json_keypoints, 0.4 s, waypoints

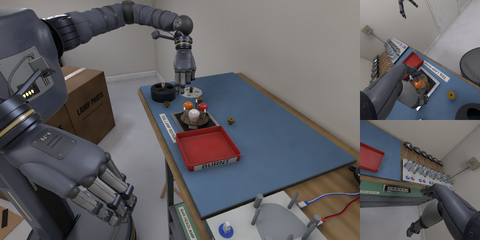R 430 -262 208, 0 0 -100, 100 0 0, 96, tips 15 -12 123, 21 106 124, 4 106 125, -13 107 122, -28 104 102. L 471 271 129, 0 0 -100, -21 98 0, 45, tips 15 -16 125, 24 -77 125, 6 -77 125, -10 -41 66, -21 -39 59. Base. Camera 595 -431 497, -14 79 -59, 98 18 1
{"right": {"points": [430.2, -261.5, 327.9, 372.3, -261.7, 207.9, 488.3, -261.7, 208.0], "thumb": [15.0, -12.0, 123.1], "index": [21.1, 105.7, 124.2], "middle": [4.0, 106.3, 125.3], "ring": [-12.5, 106.7, 121.6], "little": [-28.1, 104.4, 102.2]}, "left": {"points": [471.5, 270.7, 248.8, 464.0, 302.8, 128.8, 478.0, 238.9, 128.7], "thumb": [14.9, -16.4, 124.5], "index": [23.6, -77.0, 125.4], "middle": [6.4, -76.8, 125.2], "ring": [-9.8, -40.6, 65.9], "little": [-21.1, -39.5, 59.1]}, "base": [0.0, 0.0, 0.000]}

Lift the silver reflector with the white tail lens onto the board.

{"right": {"points": [430.4, -261.9, 327.8, 372.4, -262.0, 207.8, 488.4, -261.9, 207.8]}, "left": {"points": [539.9, 188.7, 235.2, 539.6, 221.0, 115.1, 540.3, 155.7, 115.3], "thumb": [14.5, -16.9, 124.5], "index": [23.6, -77.1, 125.4], "middle": [6.4, -76.9, 125.2], "ring": [-9.8, -40.6, 65.4], "little": [-21.1, -39.5, 59.9]}}
